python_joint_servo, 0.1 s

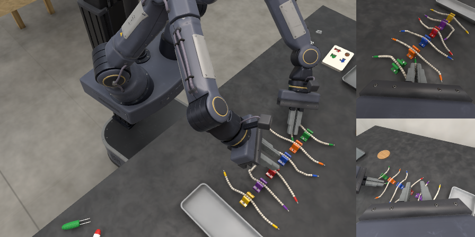R joints -49 50 -86 95 90 58 91, 617 -202 145, 69 33 -64, 42 -91 -1, 24. L joints -19 47 -15 85 52 34 86, 613 3 16, 35 -61 -71, -87 -50 0, 5. Torso joints 374. Camera 640 -595 793, -35 44 -82, 79 61 -1
right.servo_j([-0.854, 0.879, -1.498, 1.660, 1.566, 1.012, 1.584])
right.gripper.move(0.024)
left.servo_j([-0.324, 0.824, -0.258, 1.488, 0.912, 0.589, 1.497])
left.gripper.move(0.005)
torso.move(0.374)

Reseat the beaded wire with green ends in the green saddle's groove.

left.servo_j([-0.318, 0.826, -0.257, 1.481, 0.905, 0.607, 1.489])
left.gripper.move(0.000)
